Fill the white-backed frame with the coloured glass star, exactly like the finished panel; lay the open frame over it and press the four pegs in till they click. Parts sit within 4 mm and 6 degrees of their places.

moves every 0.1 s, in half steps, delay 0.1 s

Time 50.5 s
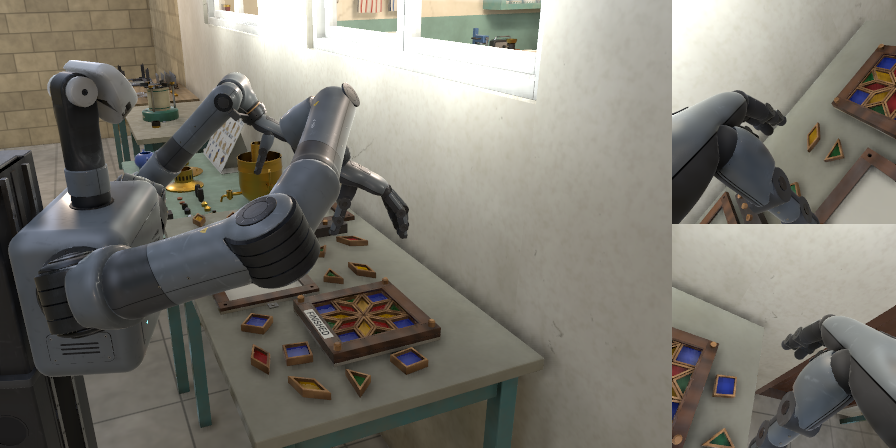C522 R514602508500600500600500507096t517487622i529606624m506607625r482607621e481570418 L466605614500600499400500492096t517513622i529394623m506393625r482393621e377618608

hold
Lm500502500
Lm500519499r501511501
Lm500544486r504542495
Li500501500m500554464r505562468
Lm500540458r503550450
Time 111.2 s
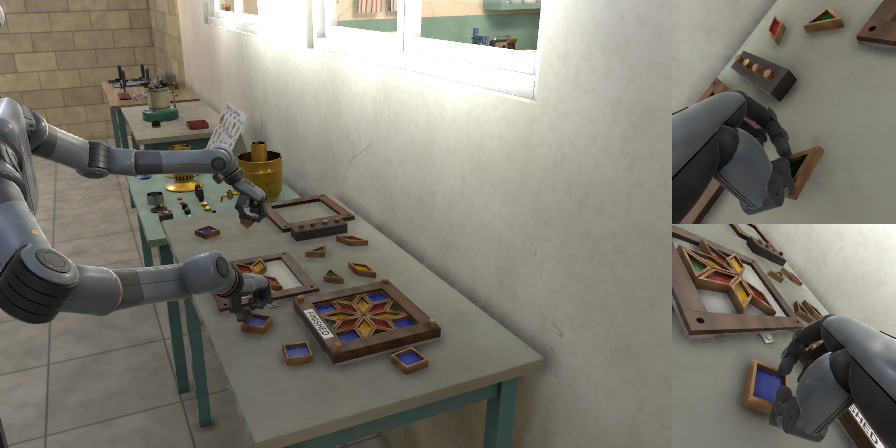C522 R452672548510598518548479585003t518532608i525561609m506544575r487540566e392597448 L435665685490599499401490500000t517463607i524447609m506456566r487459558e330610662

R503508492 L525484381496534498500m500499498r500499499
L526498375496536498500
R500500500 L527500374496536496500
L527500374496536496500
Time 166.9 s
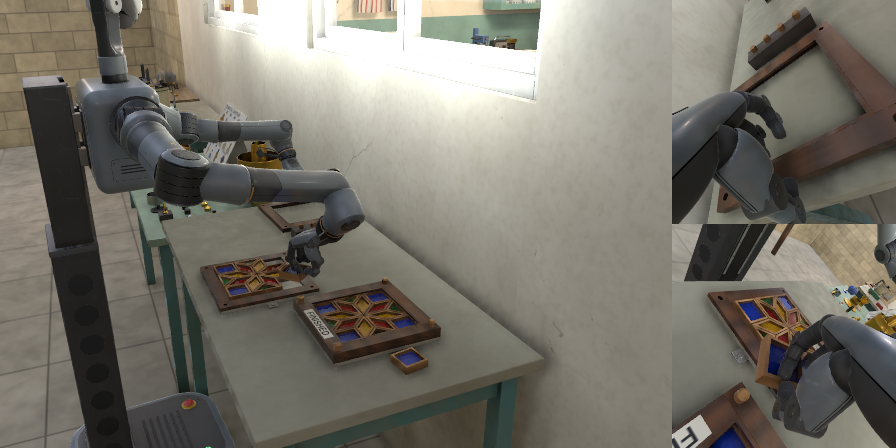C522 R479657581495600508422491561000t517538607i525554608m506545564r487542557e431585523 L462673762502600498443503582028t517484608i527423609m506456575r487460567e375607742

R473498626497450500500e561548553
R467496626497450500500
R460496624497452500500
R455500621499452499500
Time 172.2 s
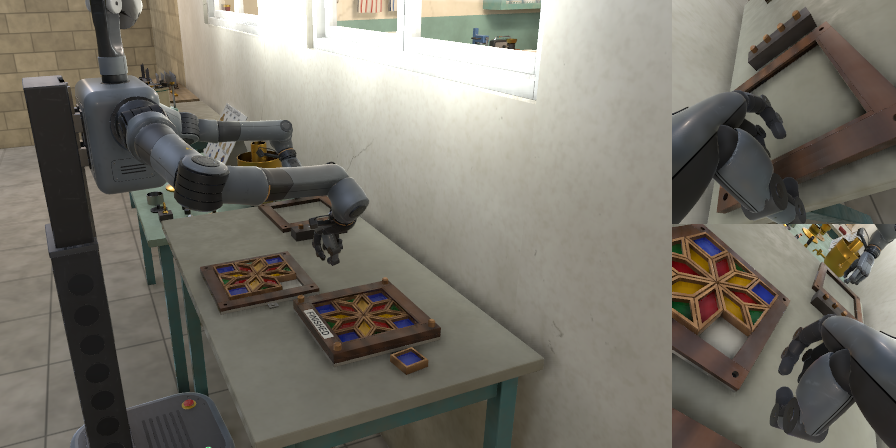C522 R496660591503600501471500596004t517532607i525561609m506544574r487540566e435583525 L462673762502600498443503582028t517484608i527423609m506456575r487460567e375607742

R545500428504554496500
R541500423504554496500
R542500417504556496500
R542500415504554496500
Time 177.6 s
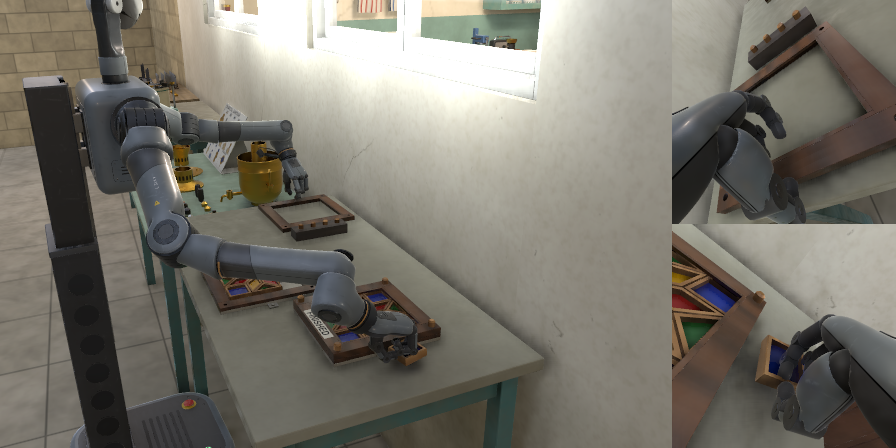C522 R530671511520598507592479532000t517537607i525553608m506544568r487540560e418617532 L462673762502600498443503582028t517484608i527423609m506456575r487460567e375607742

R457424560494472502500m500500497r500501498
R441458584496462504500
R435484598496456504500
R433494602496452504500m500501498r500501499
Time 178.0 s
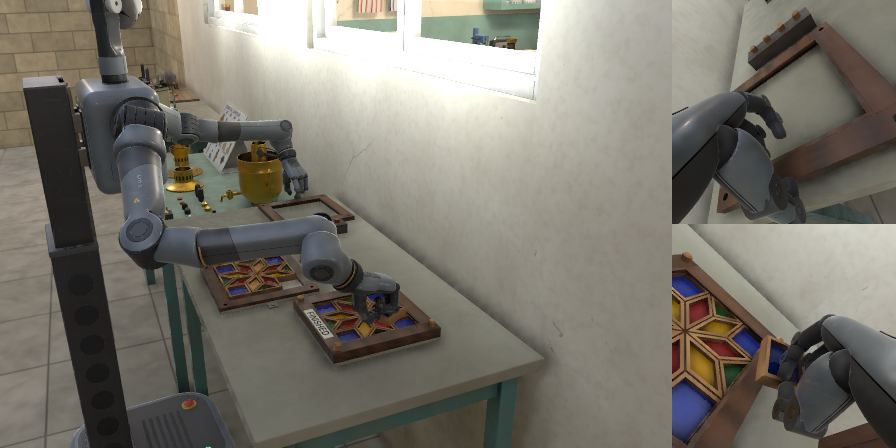C522 R518657528517598506581483556000t517537607i525553608m506544565r487541558e405615526 L462673762502600498443503582028t517484608i527423609m506456575r487460567e375607742

R432500604494452505500
R429500604497452505500
R429500604497452505500
R432502604497452505500
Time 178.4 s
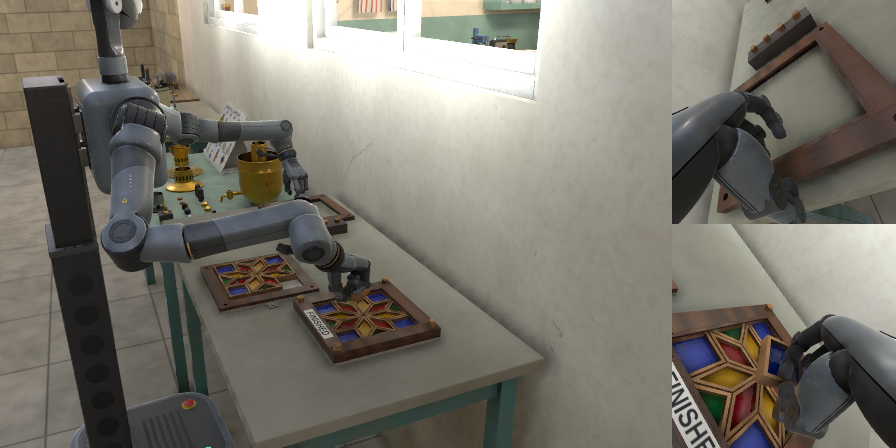C522 R505657547512599507561488578000t517537607i525553608m506545564r487542557e399615525 L462673762502600498443503582028t517484608i527423609m506456575r487460567e375607742

R432502604498450504500
R432500604500452506500
R433500602500452506500
R433500602500452506500
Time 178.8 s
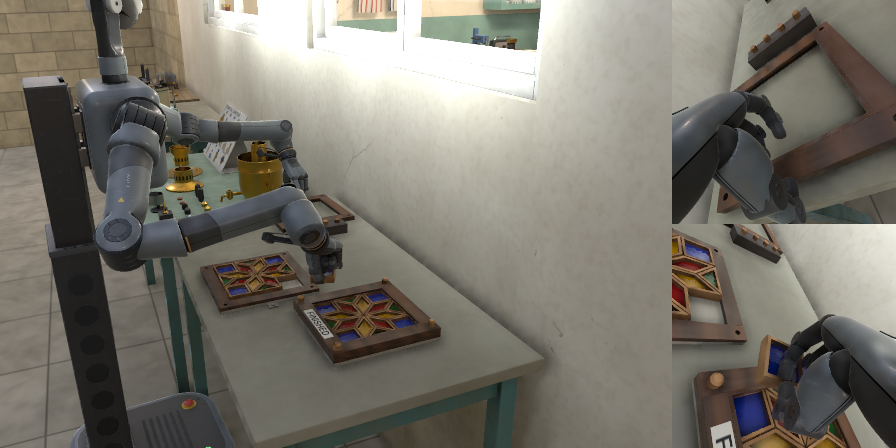C522 R490657569506600507531491595000t517537607i525553608m506545564r487542557e395614524 L462673762502600498443503582028t517484608i527423609m506456575r487460567e375607742

R435504601501454504500
R439510591501458504500
R452524572503466503500
R466538552501476501500
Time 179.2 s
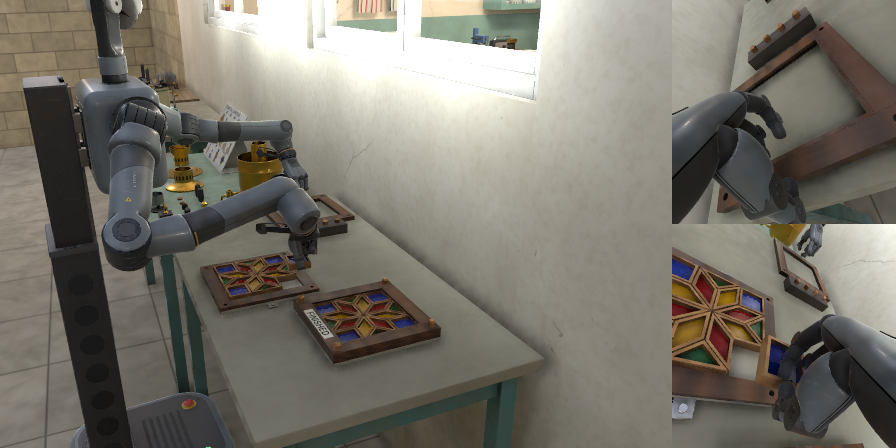C522 R475660590500600508497492600000t517537607i525553608m506545564r487542557e399615525 L462673762502600498443503582028t517484608i527423609m506456575r487460567e375607742

R480546531501486501500
R491544514501492501500
R497528505
hold
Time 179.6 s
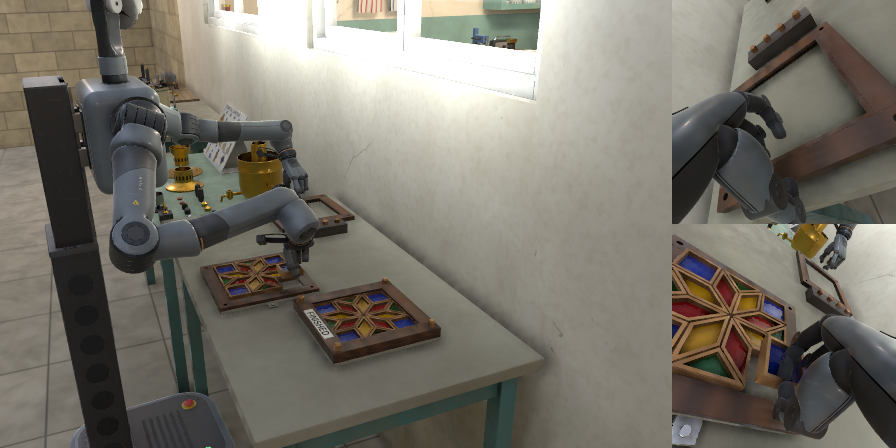C522 R472668595499600508490492599000t517537607i525553608m506545564r487542557e400617526 L462673762502600498443503582028t517484608i527423609m506456575r487460567e375607742

hold
hold
hold
R501512499499500501500
R501522499499498501500
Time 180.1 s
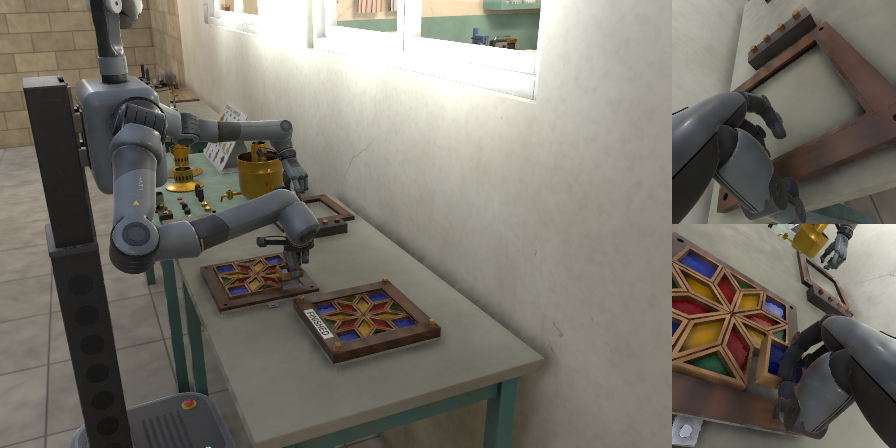C522 R472670595499600508490492599000t517537607i525553608m506545564r487542557e400617527 L462673762502600498443503582028t517484608i527423609m506456575r487460567e375607742

R501520499499498501500
R500514500
R497510503
R493508504
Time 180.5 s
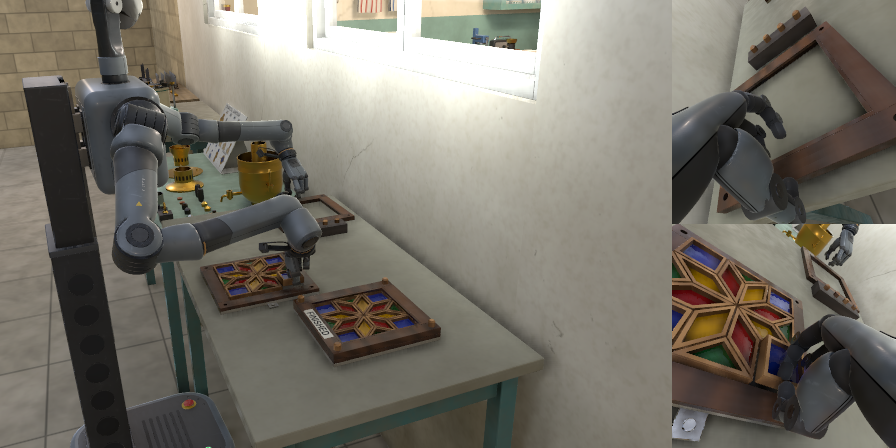C522 R472673595498600507489492599000t517537607i525553608m506545564r487542557e401618527 L462673762502600498443503582028t517484608i527423609m506456575r487460567e375607742

R494510502t502506498i500494496r500501499
R497512500
R501514499
R503514497
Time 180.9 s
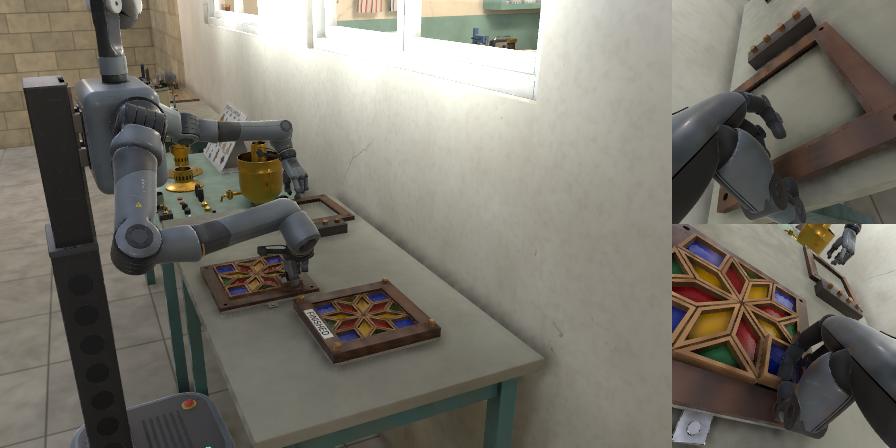C522 R471675595498600507489492599000t517538607i525553608m506545564r486543556e400619528 L462673762502600498443503582028t517484608i527423609m506456575r487460567e375607742

hold
R500502500
hold
hold
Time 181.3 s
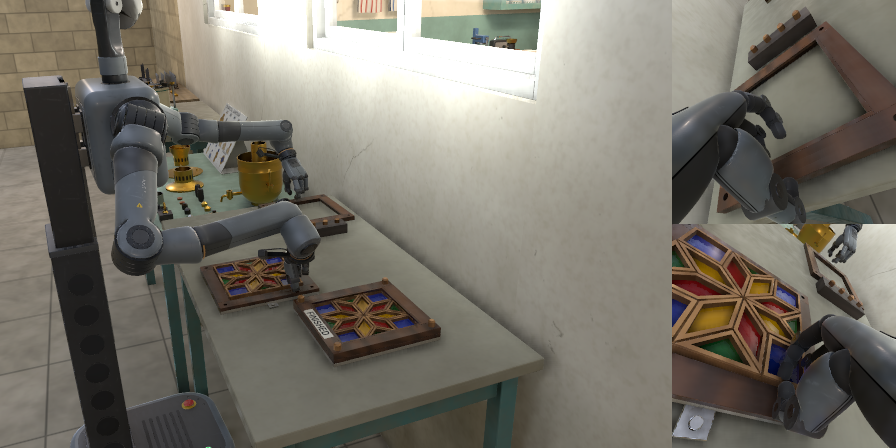C522 R471677595498600507489492599000t517538607i525553608m506545564r486543556e401619528 L462673762502600498443503582028t517484608i527423609m506456575r487460567e375607742

R500502500t501503499i500497498
Rt499500500i500499500
R500500500t500499500i500501500
Rt500498500i500502500
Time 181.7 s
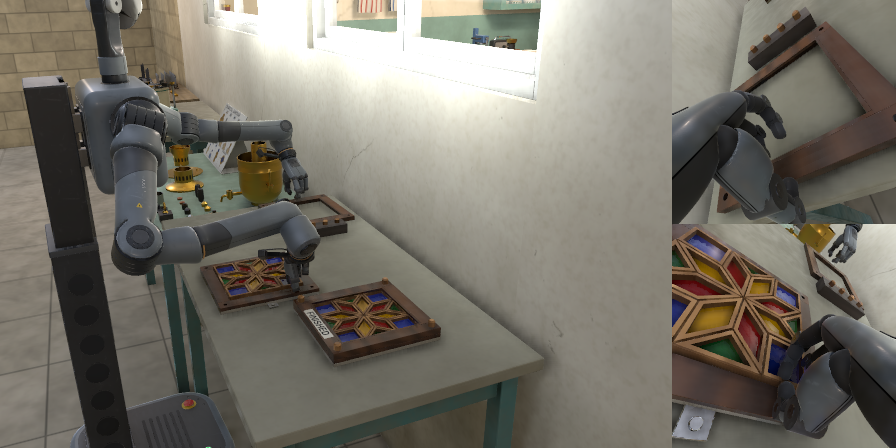C522 R471677595498600507489492599000t517537607i525554609m506545564r486543556e401619528 L462673762502600498443503582028t517484608i527423609m506456575r487460567e375607742

R500498500t500497500i500503500
R500494500t500497500i500503500
R500490500t500497500i500505500m500499502r500499502
R500482500i500503500m500499506r500498506
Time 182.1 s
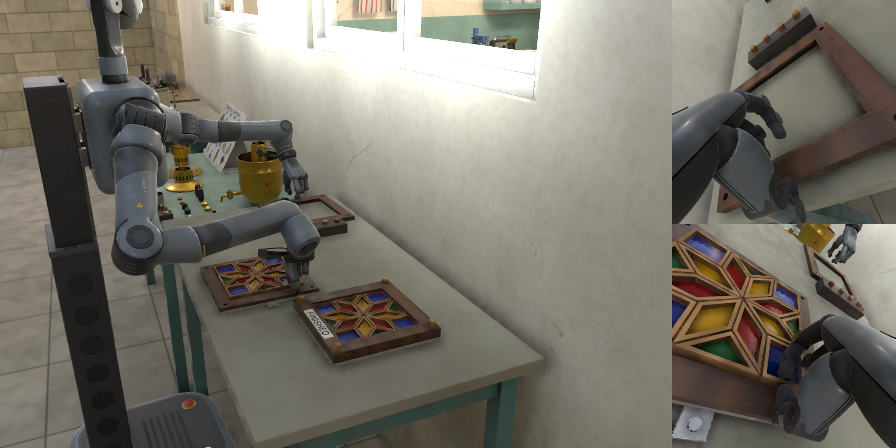C522 R471676595498600507489493599001t517534607i525557608m506545564r486543556e401619528 L462673762502600498443503582028t517484608i527423609m506456575r487460567e375607742

R501464504t501494500i501507500m500500506r500497507
R501446513t500489501i501512501m500500506r500499506
R505438544499498499500t500486502i501516501m500500505r500500504
R510438577t500488500i501512500m500499504r500500503
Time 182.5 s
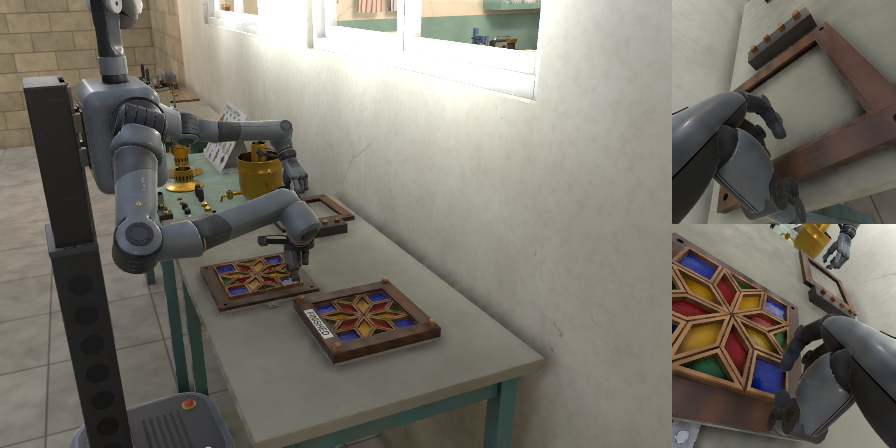C522 R472666599499600507488493599018t517523608i526571609m506544572r487540564e403617527 L462673762502600498443503582028t517484608i527423609m506456575r487460567e375607742

R514460603500496500500m500500503
R515484616499496501500
R516496623500496500500
R514498624499496499500
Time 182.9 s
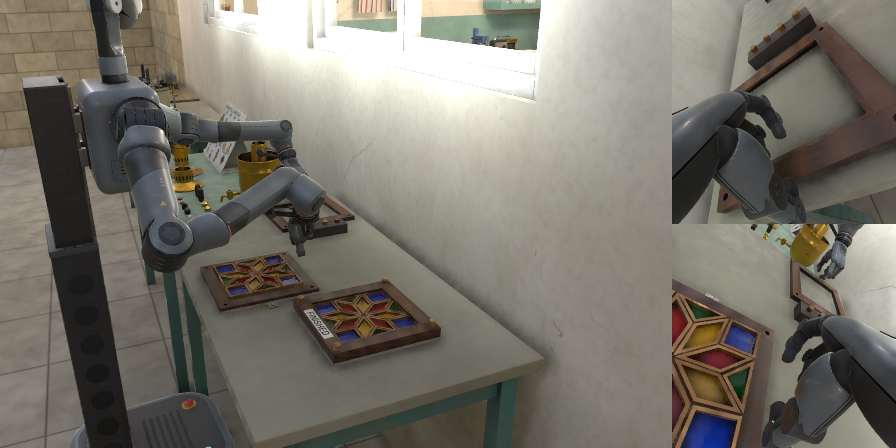C522 R474660619498600506486494599028t517516607i527577609m506544575r487540566e414620533 L462673762502600498443503582028t517484608i527423609m506456575r487460567e375607742

R513498623499496499500
R513498623501496499500
R514500624501496499500
R513500623499496499500
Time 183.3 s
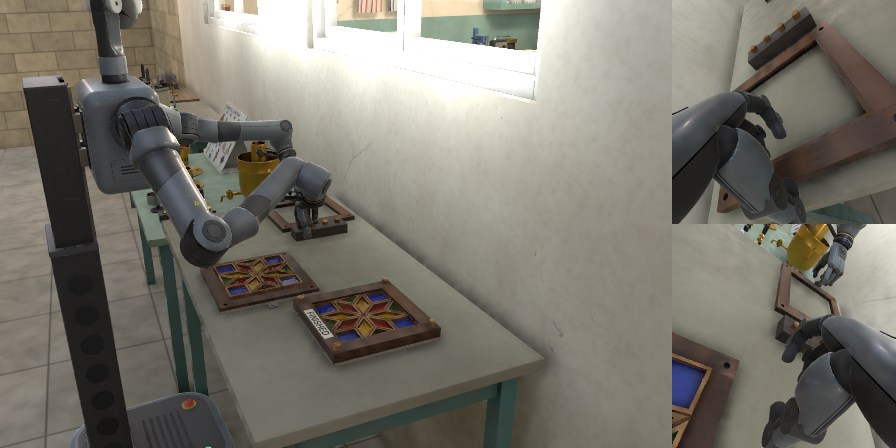C522 R477660646498600505483495598028t517516607i527577609m506544575r487540566e430625548 L462673762502600498443503582028t517484608i527423609m506456575r487460567e375607742

R513500623499496499500
R514500624500496497500
R513500623501496499500
R513500623501496499500
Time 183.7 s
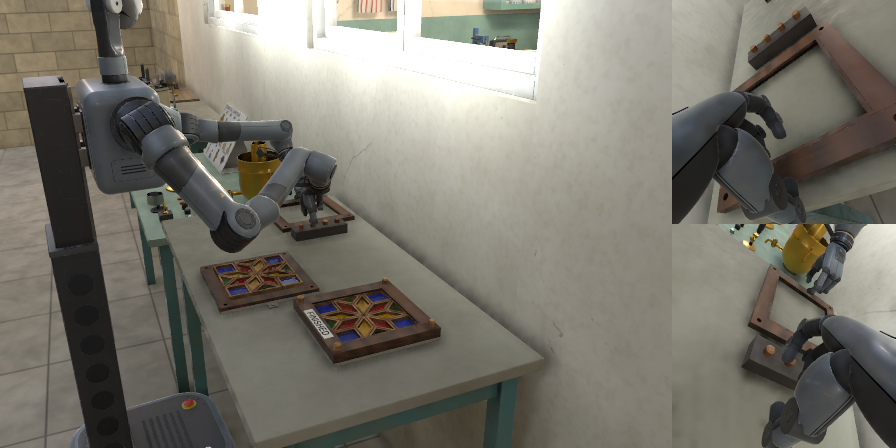C522 R480660675499600503479496598028t517516607i527577609m506544575r487540566e444625575 L462673762502600498443503582028t517484608i527423609m506456575r487460567e375607742

R513500623500496497500
R514502621499496499500
R513512611
R510524595501498499500
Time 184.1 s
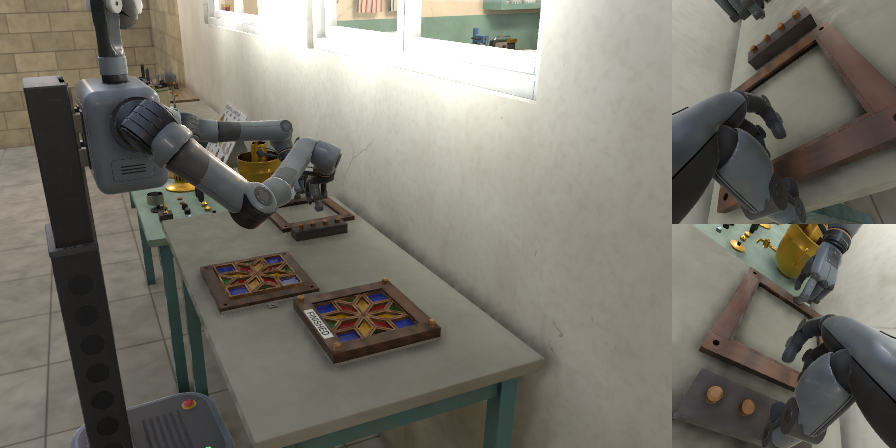C522 R483660698499600502477498597028t517516607i527577609m506544575r487540566e449621594 L462673762502600498443503582028t517484608i527423609m506456575r487460567e375607742

R506540570501498499500
R503552546501498499500e497478551
R502556523e497486530
R502550509
